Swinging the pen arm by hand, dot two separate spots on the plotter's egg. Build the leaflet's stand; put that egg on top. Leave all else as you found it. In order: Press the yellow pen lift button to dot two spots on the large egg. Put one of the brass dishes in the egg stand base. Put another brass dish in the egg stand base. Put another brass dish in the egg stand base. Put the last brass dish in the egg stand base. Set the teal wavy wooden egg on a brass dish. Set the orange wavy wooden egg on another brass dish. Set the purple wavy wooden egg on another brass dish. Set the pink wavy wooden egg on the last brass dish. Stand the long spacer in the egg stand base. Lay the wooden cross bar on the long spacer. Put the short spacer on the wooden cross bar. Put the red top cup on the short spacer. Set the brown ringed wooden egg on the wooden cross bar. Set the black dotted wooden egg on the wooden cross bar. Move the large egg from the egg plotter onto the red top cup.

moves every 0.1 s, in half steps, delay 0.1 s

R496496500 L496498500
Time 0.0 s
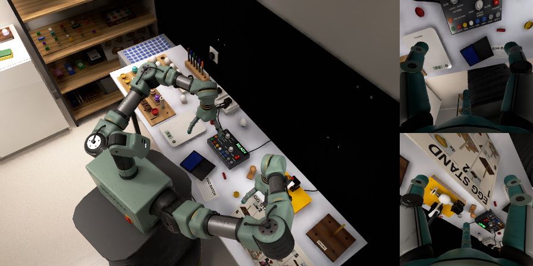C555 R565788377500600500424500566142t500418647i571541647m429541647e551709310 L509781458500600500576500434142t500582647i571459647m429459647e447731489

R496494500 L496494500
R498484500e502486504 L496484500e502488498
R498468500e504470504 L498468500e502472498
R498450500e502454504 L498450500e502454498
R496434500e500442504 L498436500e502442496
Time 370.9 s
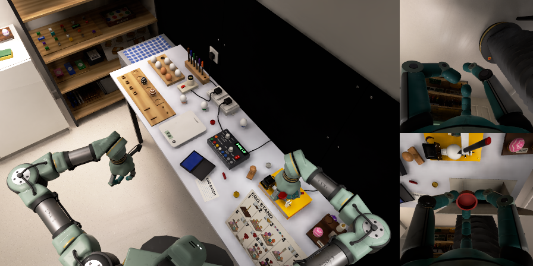C555 R582778374500600500509500400036t500475647i523513646m478513646e619715315 L429773388500600500598500481010t500500647i516490609m484490608e367715355

hold
hold
Rm506495498
hold
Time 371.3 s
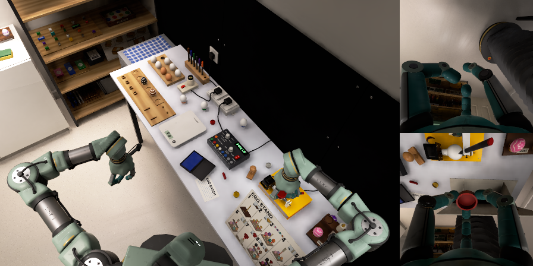C555 R581778375500600500509500400036t500475647i523513646m478513646e619715315 L429773389500600500598500481010t500500647i516490609m484490608e367715355

hold
hold
hold
hold
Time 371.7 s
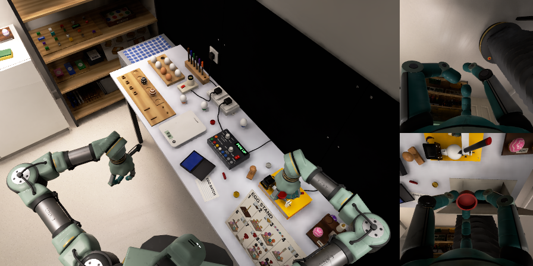C555 R581778374500600500509500400036t500475647i523513646m477512646e619715315 L429773389500600500598500481010t500500647i516490609m484490608e367715355

hold
hold
R516500491
R536502483
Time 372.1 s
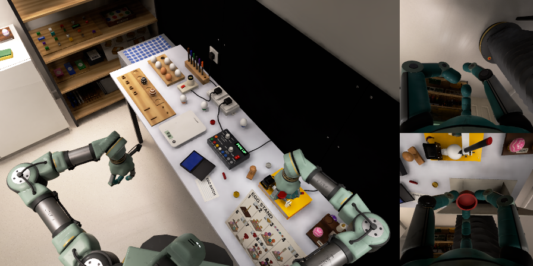C555 R581778374500600500509500400036t500475647i523513646m477512646e619715315 L429773389500600500598500481010t500500647i516490609m484490608e367715355

R568506471
R595508459
R623512448
R643514440
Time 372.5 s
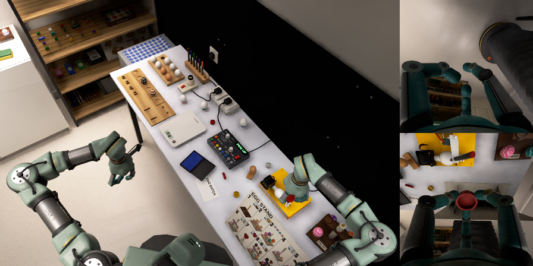C555 R591779370500600500509500400036t500475647i523513646m477512646e622716308 L429773389500600500598500481010t500500647i516490609m484490608e367715355

R656516436
R660516432t501510496i489491495m507496498
R660516432
R659516434
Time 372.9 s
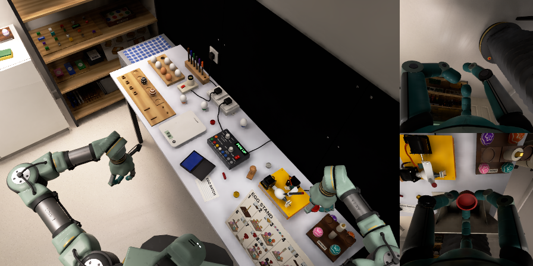C555 R615782361500600500509500400036t500475647i523513646m477513646e628718293 L429773389500600500598500481010t500500647i516490609m484490608e367715355

R647516439499502499500
R630514444
R598518456
R565522470
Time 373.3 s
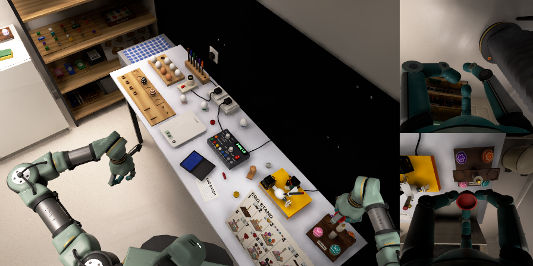C555 R637785352500600500508500400036t500475647i523513646m477513646e630721283 L429773389500600500598500481010t500500647i516490609m484490608e367715355

R533518483
R515510492
hold
hold
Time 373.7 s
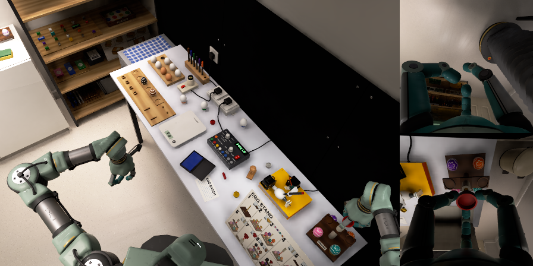C555 R644788350500600500508500400036t500475647i523513646m477513646e630722281 L429773389500600500598500481010t500500647i516490609m484490608e367715355

hold
R497498497
R496502498501500501500
R494506500
R494508500i490491495m507497497
R496510498
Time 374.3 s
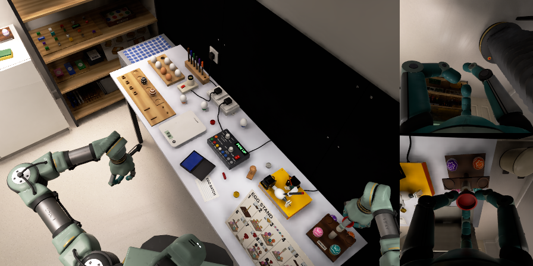C555 R644789350500600500508500400036t500475647i523513646m477513646e630723281 L429773389500600500598500481010t500500647i516490609m484490608e367715355

R497510500
R499512499
R499512499
R499512499
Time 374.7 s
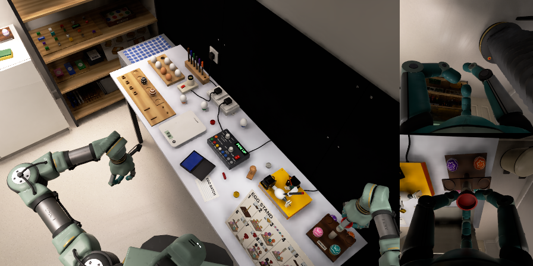C555 R644791350499600500508500400036t500475647i523513646m478513646e630723281 L429773389500600500598500481010t500500647i516490609m483490608e367715355

R497512497
R497512497501500501500
hold
hold
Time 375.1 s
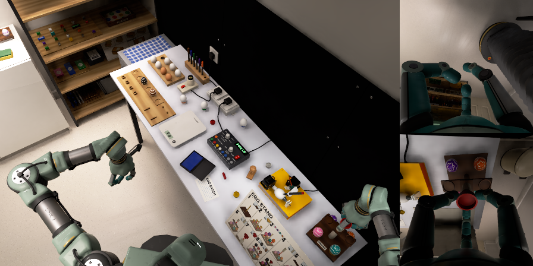C555 R644793350499600500508500400036t500475646i523513646m478513646e630724281 L429773389500600500598500481010t500500647i516490609m484490608e367715355

hold
Rm506496498
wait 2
Rt500505498i495495498m503498499
Rt500501500i500500501m501500500
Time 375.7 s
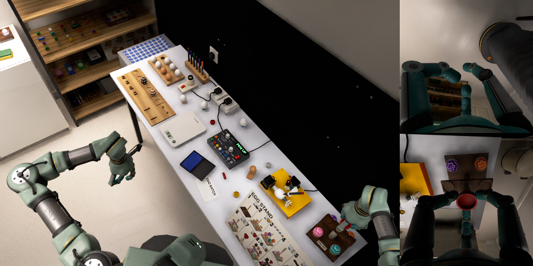C555 R644794350499600501508501400036t500475647i523513646m478513646e630724281 L429773389500600500598500481010t500500647i516490609m484490608e367715355

Rt500499500i501501500m499501500
Rt500497500i502501500m498502500
Rt500496500i503502500m496502500
Rt500494500i505503500m495503500
Ri503502500m496502500
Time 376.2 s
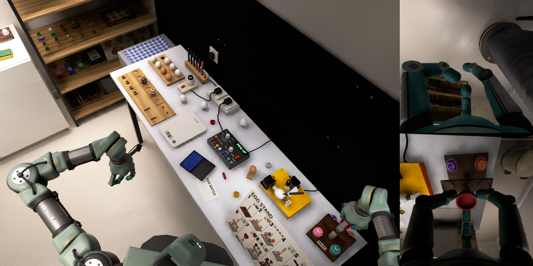C555 R644794350499600501508501400043t500471647i526515647m475515646e630724281 L429773389500600500598500481010t500500647i516490609m484490608e367715355

hold
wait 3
R497494500
R499486499
R499470499
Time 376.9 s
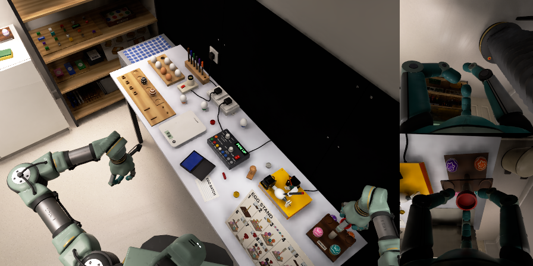C555 R643794350499600501508501400050t500467647i529517647m472517646e630724281 L429773389500600500598500481010t500500647i516490609m483490608e367715355

R484450504
R460430515
R424424529e496472522
R389434542e494470538
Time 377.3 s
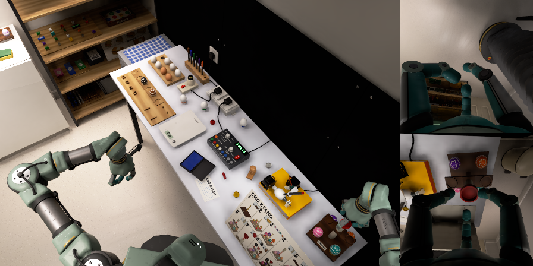C555 R641787351499600501508501400050t500467647i529517647m472517646e630723281 L429773389500600500598500481010t500500647i516490609m484490608e367715355

R361460546
R343488548
R338514548
R339532552500500500500
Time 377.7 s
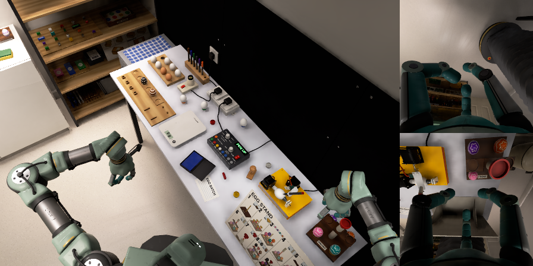C555 R620781358499600501508501400050t500467647i529517647m472517646e629719286 L429773389500600500598500481010t500500647i516490609m483490608e367715355

R350540558
R367544562
R394540559
R421532550e471510578
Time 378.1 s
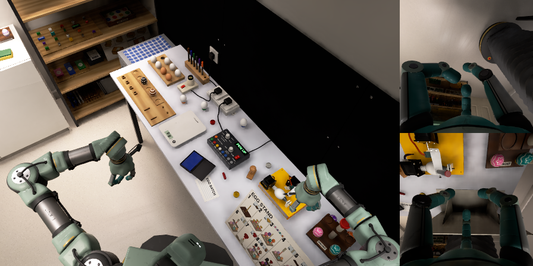C555 R598787368500600500508500400050t500467647i529517647m472517646e626720300 L429773389500600500598500481010t500500647i516490609m484490608e367715355

R449522536e476504557
R471512518
hold
R496498501
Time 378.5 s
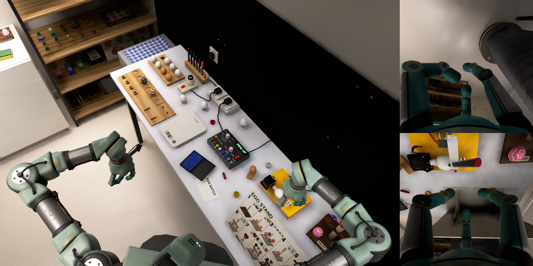C555 R590791373499600501508501400050t500467647i529517647m472517646e622721310 L429773389500600500598500481010t500500647i516490609m484490608e367716355

hold
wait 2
B502502500
B506506500
B511510500
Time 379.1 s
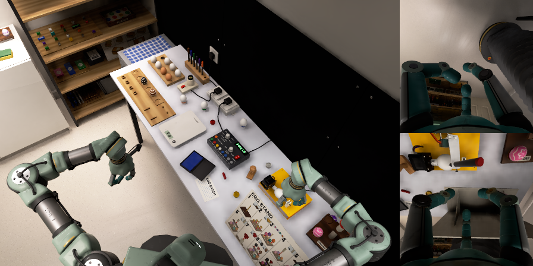C555 R590791374499600501508501400050t500467647i529517647m472517646e622721311 L429773389500600500598500481010t500500647i516490609m484490608e366716355

B516515500
B520519500
B524523500
B528527500
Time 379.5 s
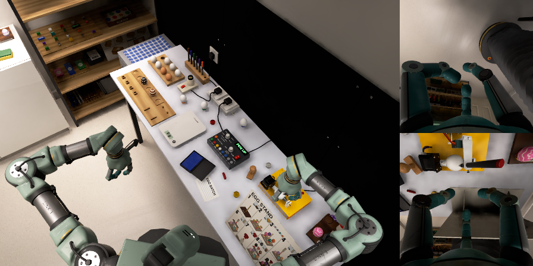C555 R585791381499600501508501400050t500467647i529517647m472517646e617721318 L425773396500600500598500481010t500500647i516490609m483490608e362716362

B532530500
B536534500
B539537500
B542540500
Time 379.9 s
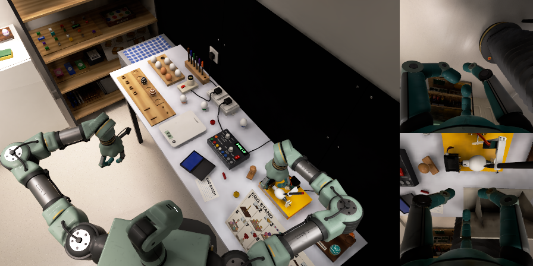C555 R576791396499600501508501400050t500467647i529517647m472517646e607721333 L415773411500600500598500481010t500500647i516490609m483490608e352716377

B545543500
B548546500
B550547500
B552549501
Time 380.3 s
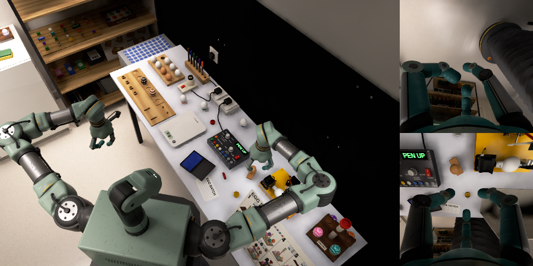C555 R561791417499600501508501400050t500467647i529517647m472517646e593721355 L400773432500600500598500481010t500500647i516490609m484490608e338716399

B553551501
B554552500
B555552500
B556553500
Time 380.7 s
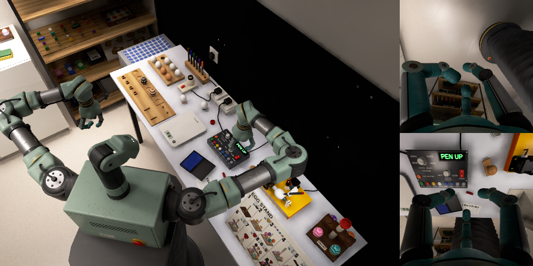C555 R544791443499600501508501400050t500467647i529517647m472517646e576721380 L383773458500600500598500481010t500500647i516490609m484490608e321716424

B556553500
B555552500
B554551500
B553550500
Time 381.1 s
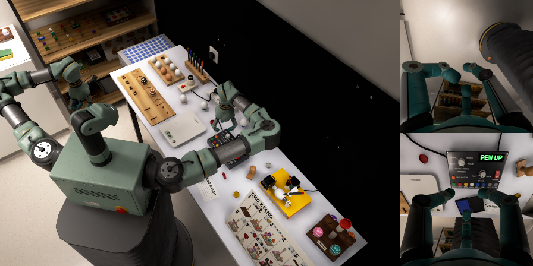C555 R527791470499600501508501400050t500467647i529517647m472517646e559721407 L366773485500600500598500481010t500500647i516490609m484490608e304716451

B552549500
B550548500
B547545500
B545543500
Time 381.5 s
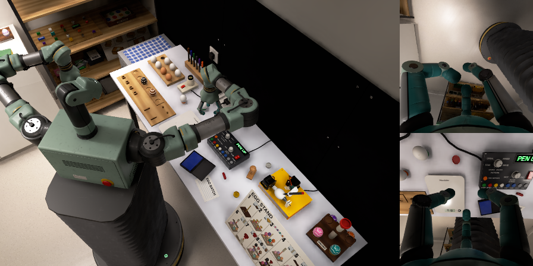C555 R510791495499600501508501400050t500467647i529517647m472517646e542721432 L349773510500600500598500481010t500500647i516490609m484490608e287716476

B542540501
B539537500
B535533500
B531530500
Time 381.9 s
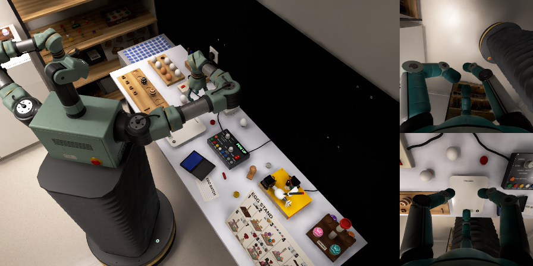C555 R496791516500600501508501400050t500467647i529517647m472517646e529721453 L335773531501600500598499482010t500500647i516490609m484490608e273716496

B527526500
B524522500
B520518500
B515515500
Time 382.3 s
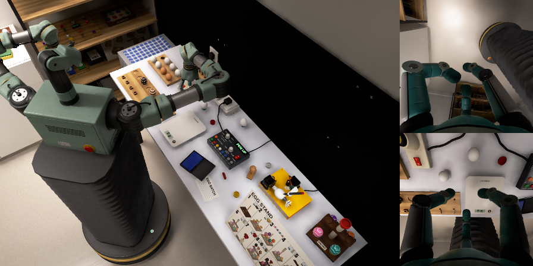C555 R487791530500600501508501400050t500467647i529517647m472517646e520721467 L326773545501600500598499481010t500500647i516490609m484490608e264716510

B510510500
B506505500
hold
hold
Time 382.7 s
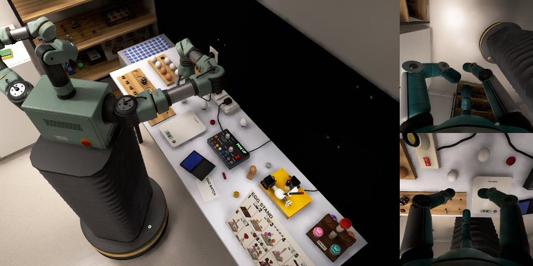C555 R484791536500600501508501400050t500467647i529517647m472517646e516721472 L323773550501600500598499482010t500500647i516490609m484490608e261716516

hold
hold
hold
hold
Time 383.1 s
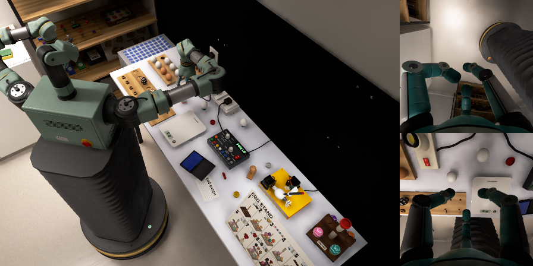C555 R484791535499600501508501400050t500467647i529517647m472517646e516721472 L323773550500600500598500481010t500500647i516490609m484490608e261716516

hold
hold
hold
R481506506t500501500
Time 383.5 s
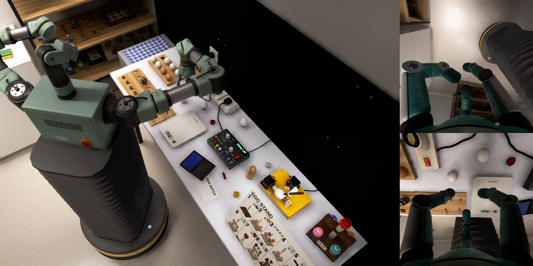C555 R484791535499600501508501400050t500467647i529517647m472517646e516721473 L323773550500600500598500481010t500500647i516490609m484490608e261716516

R458516516
R425532533
R396546546
R368558557
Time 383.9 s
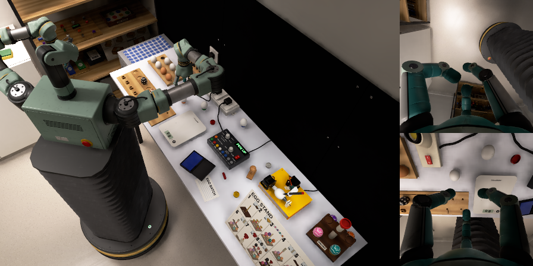C555 R479793537499600501508501400049t500468647i529517647m472517646e514722477 L323773550500600500598500481010t500500647i516490609m484490608e261716516

R351568565
R340572567500500500500
R338574569
R344570566
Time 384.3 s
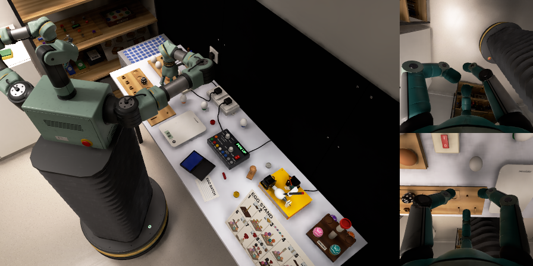C555 R459803547500600500508500400049t500468647i529517647m472517646e503728494 L323773550500600500598500481010t500500647i516490609m484490608e261716516

R357566560
R392558544
R428552528
R463536512
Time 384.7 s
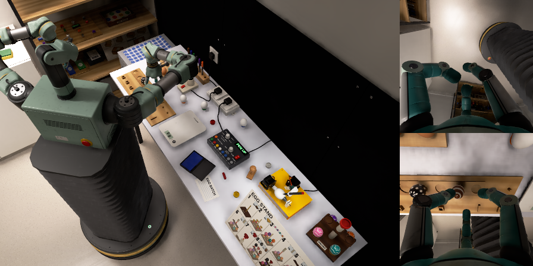C555 R436814557500600500508500400049t500468647i529517647m472517646e485736509 L323773550500600500598500481010t500500647i516490609m484490608e261716516

hold
hold
hold
hold
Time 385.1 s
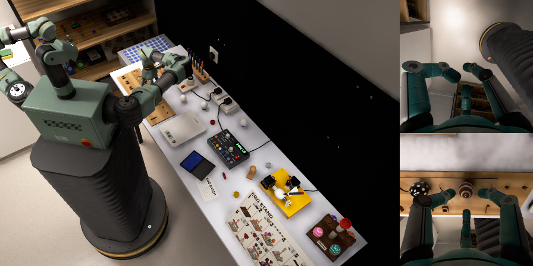C555 R432819559500600500508500400049t500468647i529517647m472517646e480740511 L323773550500600500598500482010t500500647i516490609m484490608e261716516

R499512499
R499528499
R499544499
R499552499499500499500
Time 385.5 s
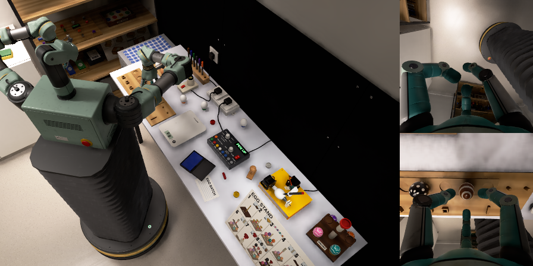C555 R431820559500600500508500400049t500468647i529517647m472517646e480741511 L323773550500600500598500481010t500500647i516490609m484490608e261716516

R501550499
R500546497
R501530499
R500516497
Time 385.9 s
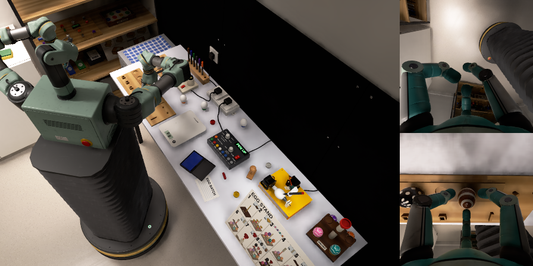C555 R431828559500600500508500400049t500468647i529517647m472517646e478746511 L323773550500600500598500481010t500500647i516490609m484490608e261716516

hold
hold
hold
hold
hold
